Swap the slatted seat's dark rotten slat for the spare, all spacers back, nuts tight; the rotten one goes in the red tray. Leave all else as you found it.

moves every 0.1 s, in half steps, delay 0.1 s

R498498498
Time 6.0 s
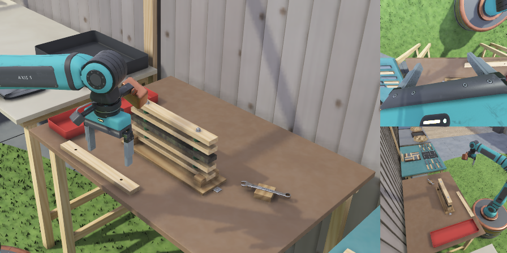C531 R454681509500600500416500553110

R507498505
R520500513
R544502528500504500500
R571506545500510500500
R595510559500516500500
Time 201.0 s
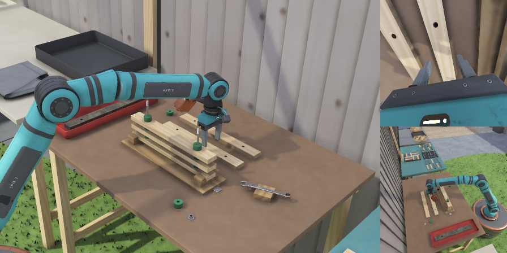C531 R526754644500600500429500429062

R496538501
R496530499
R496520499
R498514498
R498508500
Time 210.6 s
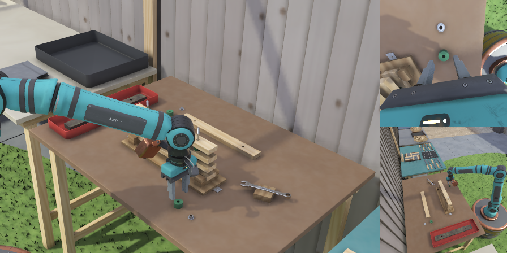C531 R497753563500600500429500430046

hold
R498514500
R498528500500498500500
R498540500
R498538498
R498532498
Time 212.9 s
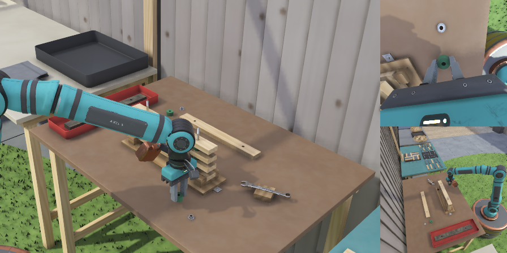C531 R498751563500600500430500429029

R502364518
R505360523
R511362535
R515368546
R521378564
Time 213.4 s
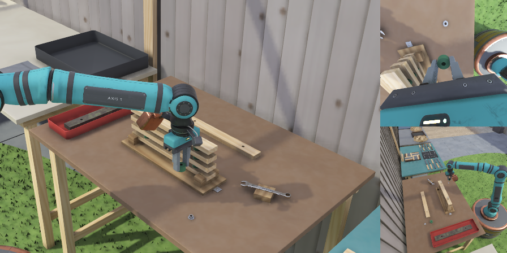C531 R499726567500600500429500429029

R525392581
R532412599
R538436612
R541460618
R538484614
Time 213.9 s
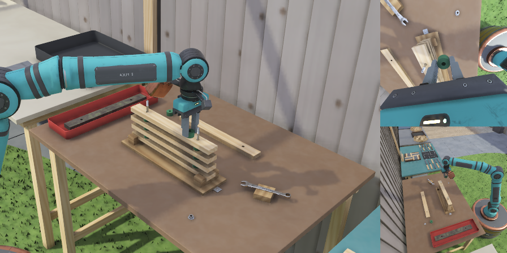C531 R506707585500600499429499429029

R531502595
R522512570502500498500
R512514543
R505514523
R501512510
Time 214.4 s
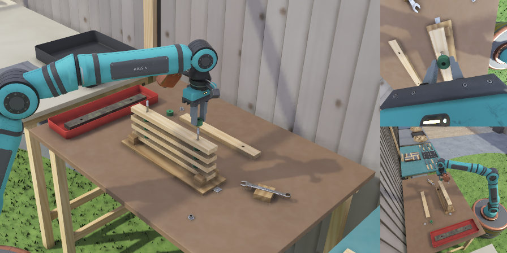C531 R512708602500600500429500429029

R501510504
hold
R498500500
hold
hold
R496504499
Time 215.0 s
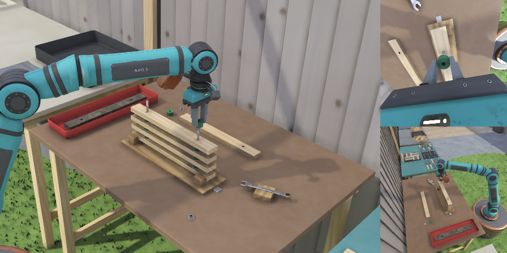C531 R512710603500600500429500429029

R496512499
R496518499
R498522500
R498530500
R498540500
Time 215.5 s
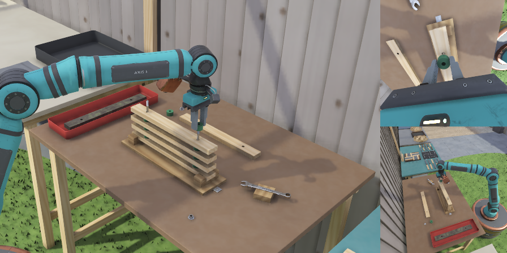C531 R512713603500600500429500429029

R496544499
R496542499
R496532499
R498522498
R498512500
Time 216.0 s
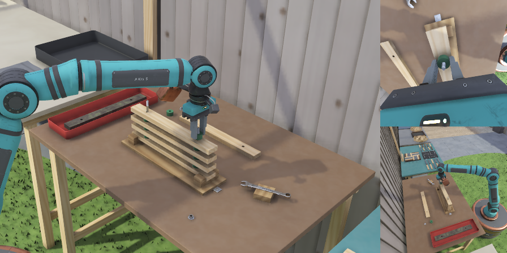C531 R512722603500600500429500429029

R498506500
hold
hold
hold
R498498498500500500518
hold
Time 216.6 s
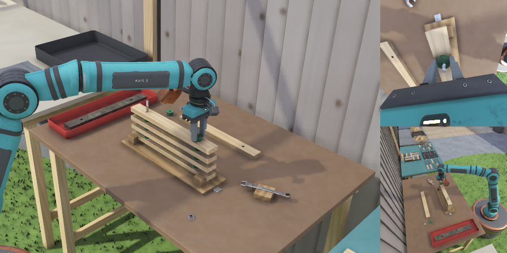C531 R512723603500600500429500429029

hold
hold
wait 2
R496480501
R496460501
R496432501
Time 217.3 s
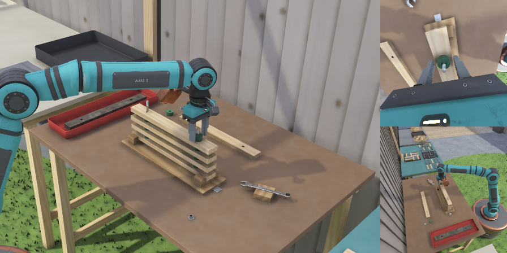C531 R512723603500600500429500429047

R495418507
R489430534
R481456567
R472492601
R465518622
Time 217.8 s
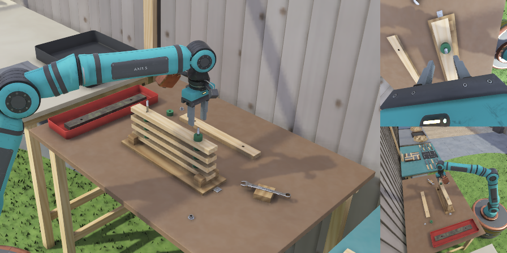C531 R511710609500600500429500429047

R462534633
R460540635
R460544635
R460546635
R460546635
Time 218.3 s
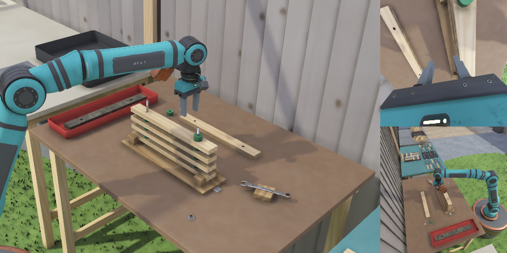C531 R503719639500600500429500429047

R462546635
R460546635
R460546635
R461546637
R462546635
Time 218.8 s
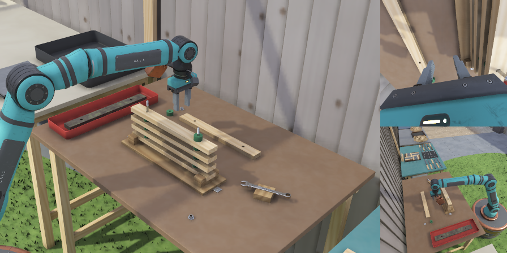C531 R496729667500600500429500429047

R462546635
R462548635
R460548635
R462550633
R463554624
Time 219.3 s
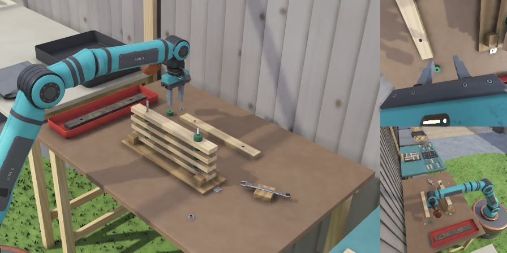C531 R490739693500600500429500429047

R467556612
R473552584
R483544555
R490532528
R496524513
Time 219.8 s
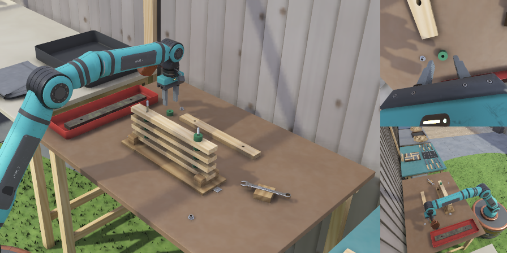C531 R485750712500600500429500429047

R497516505
hold
R498502498500500500500
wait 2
R498498500
hold
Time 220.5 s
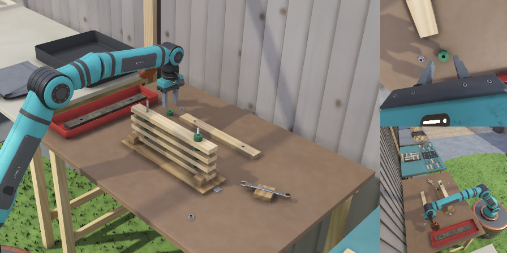C531 R485753713500600500429500429047

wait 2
R498512500
R498528500
R498540500
R498540500
R498532498
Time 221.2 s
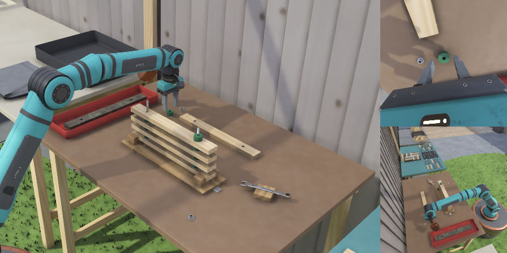C531 R485758713500600500429500429047

R498522500
R498512498
R498508500
hold
hold
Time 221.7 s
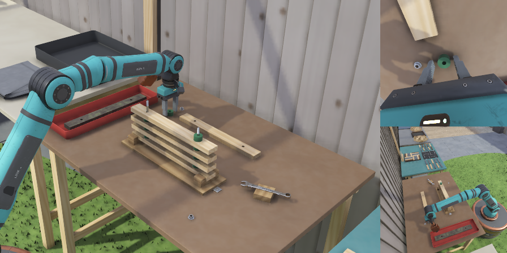C531 R485762713500600500429500429047

hold
R498496498
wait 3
R498498500500500500473
hold
hold
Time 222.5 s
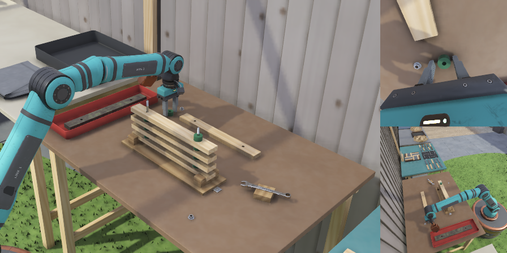C531 R485762713500600500429500429033

hold
R498494498
R498480498
R498458498
R497422496
R495392491
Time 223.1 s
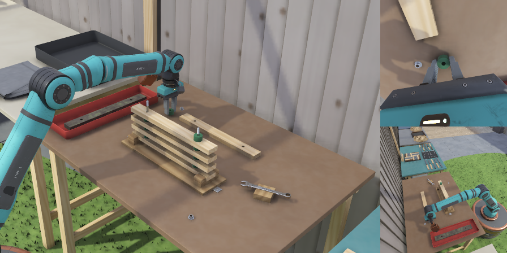C531 R485760713500600500429500429029

R494368483
R490358473
R489358461
R485362448
R478370430
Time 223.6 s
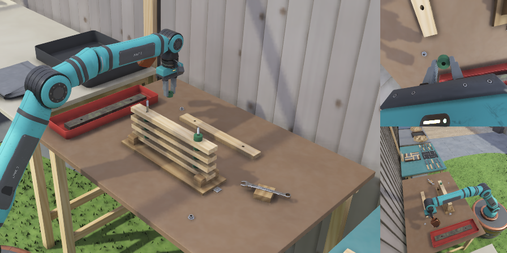C531 R484736710500600500429500429029

R474380413
R469398397
R466414386
R462432374
R461448366
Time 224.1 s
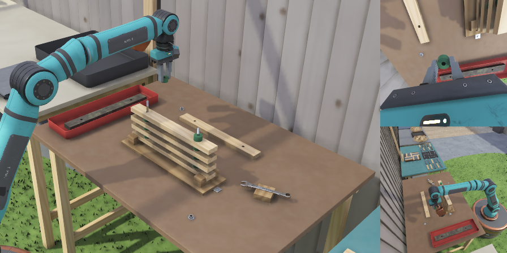C531 R479712692500600500429500429029

R458466360
R458480358
R459492364
R462500374
R470508401
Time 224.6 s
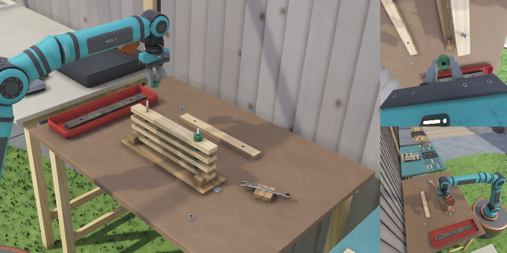C531 R470706661500600500429500429029

R478514428
R486514458
R492514475
R494510487
R495506495
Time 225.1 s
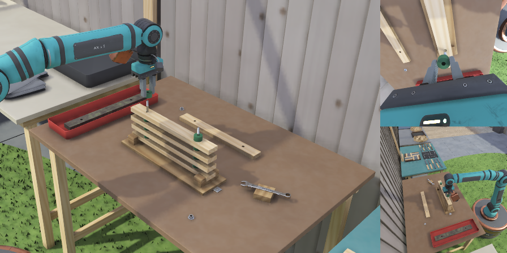C531 R467709649500600500429500429029

hold
hold
hold
R498504498
R498512498
R498518498
